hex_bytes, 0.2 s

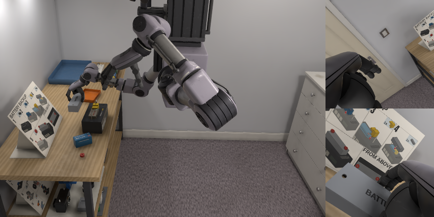R -496 928 1692, 1 100 -1, -100 1 1, 52, tips 15 13 124, 24 80 125, 5 80 125, -12 43 55, -28 40 51. L -115 456 955, 0 100 0, 100 0 1, 96, tips 15 12 123, 26 -105 124, 5 -106 125, -16 -106 122, -40 -102 103. Base. Camera 1099, 2 50 87, 100 -4 0

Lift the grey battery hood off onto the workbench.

7DD8E89F48008008009C3800800800800800800800800800800800800800800800800800800800800800000800800800800800800800800800800800800800800800800800800
